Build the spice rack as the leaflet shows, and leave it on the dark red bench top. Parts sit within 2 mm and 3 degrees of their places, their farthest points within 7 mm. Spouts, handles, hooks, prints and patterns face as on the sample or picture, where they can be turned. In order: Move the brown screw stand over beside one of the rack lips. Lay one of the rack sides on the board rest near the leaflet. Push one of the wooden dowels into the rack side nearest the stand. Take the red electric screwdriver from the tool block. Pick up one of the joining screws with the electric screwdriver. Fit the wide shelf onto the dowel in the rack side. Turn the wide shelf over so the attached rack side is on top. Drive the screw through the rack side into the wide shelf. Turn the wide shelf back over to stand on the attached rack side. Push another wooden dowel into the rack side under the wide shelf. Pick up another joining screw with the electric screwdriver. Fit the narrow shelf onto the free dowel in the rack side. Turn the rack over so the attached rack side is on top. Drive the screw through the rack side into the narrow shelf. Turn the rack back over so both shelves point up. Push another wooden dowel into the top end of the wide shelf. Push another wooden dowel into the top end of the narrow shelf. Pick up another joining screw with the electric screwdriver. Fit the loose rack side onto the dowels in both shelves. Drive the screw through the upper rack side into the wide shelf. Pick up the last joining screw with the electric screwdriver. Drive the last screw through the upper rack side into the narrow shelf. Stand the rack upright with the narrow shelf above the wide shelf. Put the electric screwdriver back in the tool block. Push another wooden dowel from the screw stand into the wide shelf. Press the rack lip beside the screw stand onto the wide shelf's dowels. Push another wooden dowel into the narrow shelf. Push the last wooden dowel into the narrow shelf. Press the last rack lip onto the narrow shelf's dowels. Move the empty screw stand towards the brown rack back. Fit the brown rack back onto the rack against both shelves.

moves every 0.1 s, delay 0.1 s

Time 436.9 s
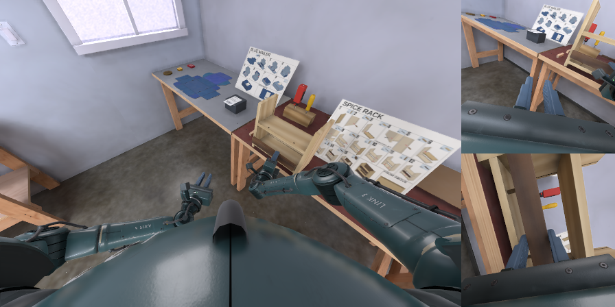C549 R556643372552501586501400500034e564584296 L474640340524519595597501475020e399596263 E500549

hold
hold
hold
hold
R501499499500501501500
R502499499500503501500
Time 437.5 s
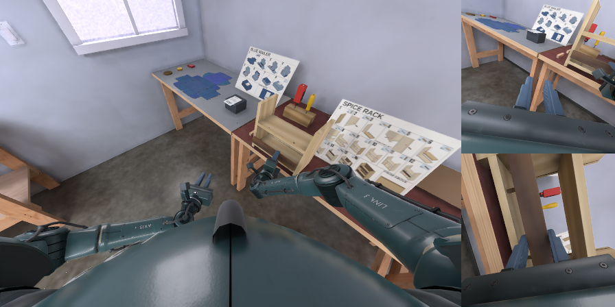C549 R557643372552501585501400501034e565584296 L474640340524519595597501475020e399596263 E500549

R503499500499504501500
R503499501499505500500
R503499502500504500500
R501500503
R501499504500501500500
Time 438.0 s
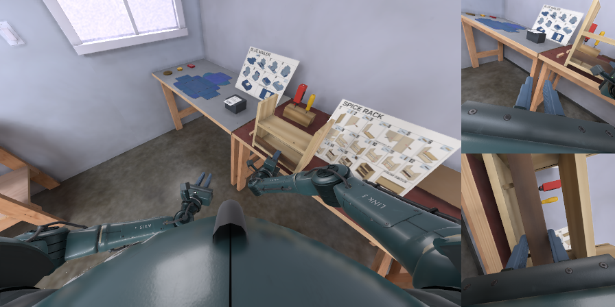C549 R558643373558502582502400501034e564584296 L474640340524519595597501475020e399596263 E500549

R502499504
R502500504
R503500504501499500500
R503500503
R504500504500498500500
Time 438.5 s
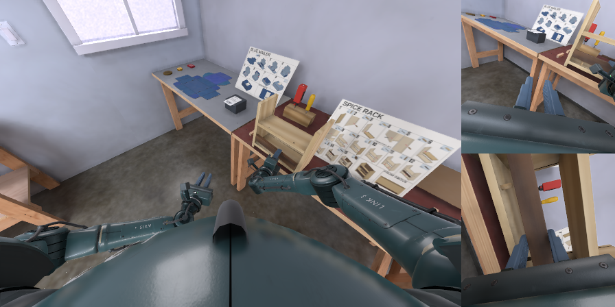C549 R559643375557502582502400501034e563585296 L474640340524519595597501475020e399596263 E500549

R504500504
R504500504500498500500
R504501503500497500500
R504502503500497500500
R503503502500497500500
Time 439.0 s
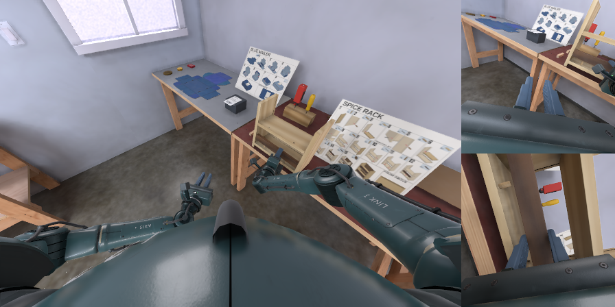C549 R562643377553502584502400501034e565584296 L474640340524519595597501475020e399596263 E500549

R502503501500498500500
R501504500
R500505500e499506494
R500505500e499508494
R501505500e497506495
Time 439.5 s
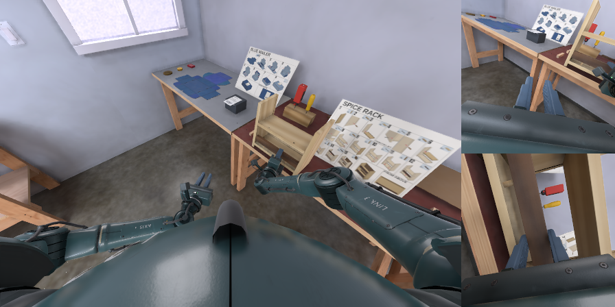C549 R562645377552502585502400502034e565586295 L474640340524519595597501475020e399596263 E500549

R500505500
hold
R500504500
hold
R500504500
hold
